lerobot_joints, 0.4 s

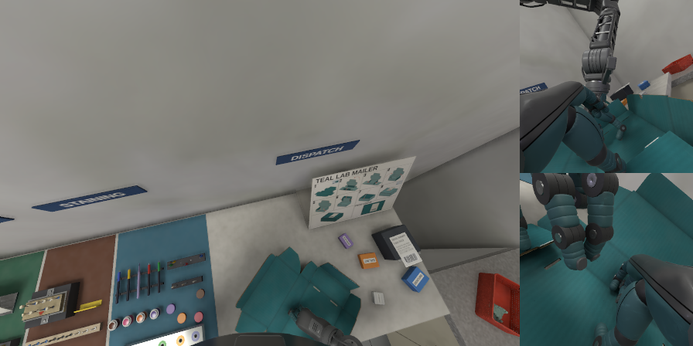R joints -32 62 -68 117 -60 -24 66, -11 -164 4, -1 1 -100, 49 87 1, 36, tips 15 12 111, 15 82 112, 6 44 74, -10 40 66. L joints -29 19 -94 80 -122 -58 110, -111 -127 69, 42 -48 -77, -50 58 -64, 76, tips 15 -4 126, 23 -96 127, 6 -95 126, -10 -40 63. Torso joints 569. Base. Head 0 66. Camera 220 -1 860, 41 0 -91, 0 -100 0
{"right_j1.pos": -32.1, "right_j2.pos": 62.3, "right_j3.pos": -67.8, "right_j4.pos": 117.3, "right_j5.pos": -59.7, "right_j6.pos": -24.2, "right_j7.pos": 65.6, "right_grip.pos": 37, "right_thumb_x.pos": 14.6, "right_thumb_y.pos": 12.3, "right_thumb_z.pos": 110.8, "right_index_x.pos": 15.3, "right_index_y.pos": 82.4, "right_index_z.pos": 112.4, "right_middle_x.pos": 6.2, "right_middle_y.pos": 43.7, "right_middle_z.pos": 74.3, "right_ring_x.pos": -9.9, "right_ring_y.pos": 40.3, "right_ring_z.pos": 66.0, "left_j1.pos": -29.0, "left_j2.pos": 19.4, "left_j3.pos": -94.0, "left_j4.pos": 79.6, "left_j5.pos": -122.2, "left_j6.pos": -57.5, "left_j7.pos": 109.6, "left_grip.pos": 79, "left_thumb_x.pos": 15.3, "left_thumb_y.pos": -4.5, "left_thumb_z.pos": 126.0, "left_index_x.pos": 23.3, "left_index_y.pos": -96.0, "left_index_z.pos": 126.9, "left_middle_x.pos": 5.9, "left_middle_y.pos": -95.2, "left_middle_z.pos": 125.5, "left_ring_x.pos": -10.0, "left_ring_y.pos": -40.4, "left_ring_z.pos": 63.0, "t1.pos": 569.3, "forward.pos": 0.0, "left.pos": 0.0, "turn_left.pos": 0.0, "pan.pos": 0.0, "tilt.pos": 65.9}

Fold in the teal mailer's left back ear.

{"right_j1.pos": -31.3, "right_j2.pos": 61.4, "right_j3.pos": -68.3, "right_j4.pos": 115.9, "right_j5.pos": -58.5, "right_j6.pos": -23.9, "right_j7.pos": 64.2, "right_grip.pos": 40, "right_thumb_x.pos": 13.0, "right_thumb_y.pos": 11.4, "right_thumb_z.pos": 111.9, "right_index_x.pos": 16.3, "right_index_y.pos": 84.4, "right_index_z.pos": 115.4, "right_middle_x.pos": 6.2, "right_middle_y.pos": 43.7, "right_middle_z.pos": 75.1, "right_ring_x.pos": -9.9, "right_ring_y.pos": 40.3, "right_ring_z.pos": 66.8, "left_j1.pos": -29.0, "left_j2.pos": 19.8, "left_j3.pos": -94.1, "left_j4.pos": 80.0, "left_j5.pos": -122.3, "left_j6.pos": -57.7, "left_j7.pos": 109.7, "left_grip.pos": 60, "left_thumb_x.pos": 15.2, "left_thumb_y.pos": -17.2, "left_thumb_z.pos": 125.1, "left_index_x.pos": 23.3, "left_index_y.pos": -88.1, "left_index_z.pos": 126.8, "left_middle_x.pos": 5.9, "left_middle_y.pos": -86.9, "left_middle_z.pos": 125.5, "left_ring_x.pos": -10.0, "left_ring_y.pos": -41.4, "left_ring_z.pos": 61.4, "t1.pos": 568.4, "forward.pos": 0.0, "left.pos": -0.1, "turn_left.pos": 0.0, "pan.pos": 0.0, "tilt.pos": 65.9}
